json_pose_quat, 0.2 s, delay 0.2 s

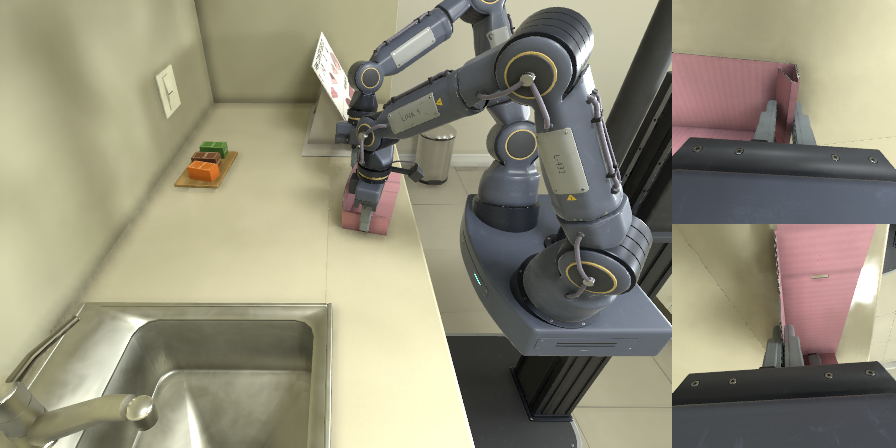R 443 -168 69, 6 25 -97, -97 26 0, 1. L 426 -27 23, 7 -2 -100, 26 97 0, 17. Base. Camera 489 680 555, 0 -80 -61, -100 -1 0
{"right": {"position": [0.443, -0.168, 0.069], "rotation": [0.102, -0.604, 0.786, 0.080], "gripper": 0.001}, "left": {"position": [0.426, -0.027, 0.023], "rotation": [0.037, 0.130, 0.991, -0.006], "gripper": 0.017}, "base": [0.000, 0.000, 0.000]}

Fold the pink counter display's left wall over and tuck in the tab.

{"right": {"position": [0.442, -0.168, 0.066], "rotation": [0.103, -0.604, 0.786, 0.082], "gripper": 0.000}, "left": {"position": [0.427, -0.024, 0.021], "rotation": [0.037, 0.131, 0.991, -0.004], "gripper": 0.007}}
